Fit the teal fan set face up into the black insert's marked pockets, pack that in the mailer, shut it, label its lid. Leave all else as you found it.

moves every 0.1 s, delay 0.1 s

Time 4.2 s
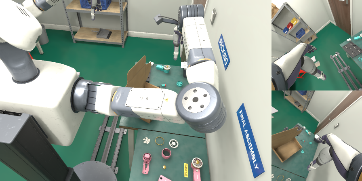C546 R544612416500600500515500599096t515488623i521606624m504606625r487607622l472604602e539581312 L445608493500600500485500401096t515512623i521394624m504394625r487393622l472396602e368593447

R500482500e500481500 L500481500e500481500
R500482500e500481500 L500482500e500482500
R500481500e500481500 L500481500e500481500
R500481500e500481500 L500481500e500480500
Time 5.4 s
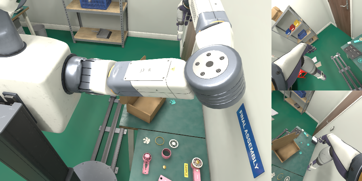C546 R544590416500600500515500599096t515488623i521606624m504606625r487607622l472604602e539557311 L445585493500600500485500401096t515512623i521394624m504394625r487393622l472396602e368570448

hold
hold
hold
hold
B501500498
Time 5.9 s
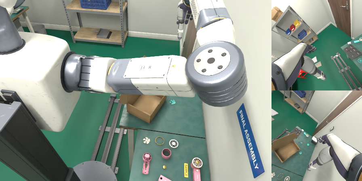C546 R544589416500600500515500599096t515488623i521606624m504606625r487607622l472604602e539556311 L445584493500600500485500401096t515512623i521394624m504394625r487393622l472396602e368569448

B503500493
B506500486
B510500480
B513500474
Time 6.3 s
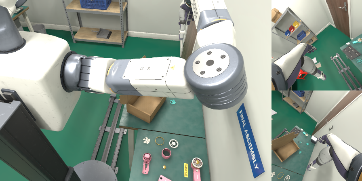C546 R546588413500600500518500598096t515488623i521606624m504606625r487607622l472604602e538556310 L450584493500600500482500402096t515512623i521394624m504394625r487393622l472396602e370569450

B516501468
B519502462
B522502458
B526502452
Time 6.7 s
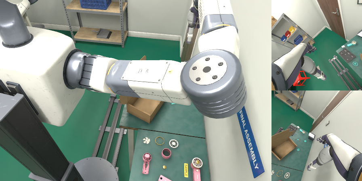C546 R554589407500600500528500596096t515488623i521606624m504606625r487607622l472604602e536556305 L466584497500600500472500404096t515512623i521394624m504394625r487393622l472396602e382569460

B529504447
B532507442
B536509438
B540511433
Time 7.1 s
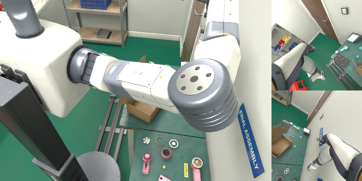C546 R564589396500600500543500590096t515488623i521606624m504606625r487607622l472604602e529556299 L492584499500600500457500410096t515512623i521394624m504394625r487393622l472396602e402569476

B543514430
B544517427
B547522423
B548526421
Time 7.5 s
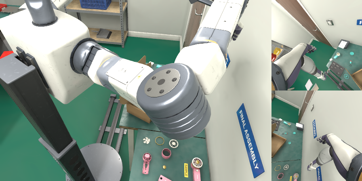C546 R571589384500600500562500579096t515488623i521606624m504606625r487607622l472604602e517556295 L523584499500600500438500421096t515512623i521394624m504394625r487393622l472396602e429569496

B549529418
B548533418
B547538417
B546541415
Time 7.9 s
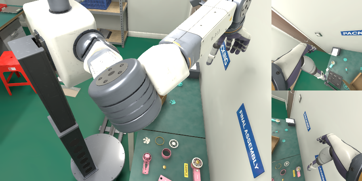C546 R570589371500600500579500561096t515488623i521606624m504606625r487607622l472604602e497556298 L552584495500600500421500439096t515512623i521394624m504394625r487393622l472396602e461569514

B543543415
B540547414
B537549415
B533550417
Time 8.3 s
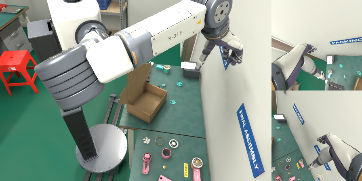C546 R560589361500600500592500539096t515488623i521606624m504606625r487607622l472604602e471556309 L575584485500600500408500461096t515512623i521394624m504394625r487393622l472396602e492569527

B528550418
B524550419
B520549422
B516547426
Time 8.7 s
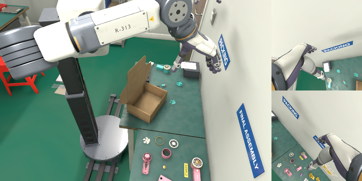C546 R542589356500600500599500515096t515488623i521606624m504606625r487607622l472604602e443556327 L587584473500600500401500485096t515512623i521394624m504394625r487393622l472396602e518569533

B512545428
B509541432
B507539435
B504535440
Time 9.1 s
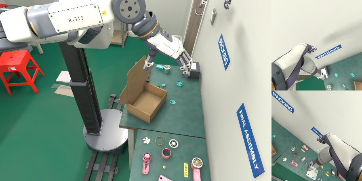C546 R520589354500600500600500493096t515488623i521606624m504606625r487607622l472604602e418556347 L589584459500600500400500507096t515512623i521394624m504394625r487393622l472396602e535569532

B501531445
B500528449
B500524454
B499521459
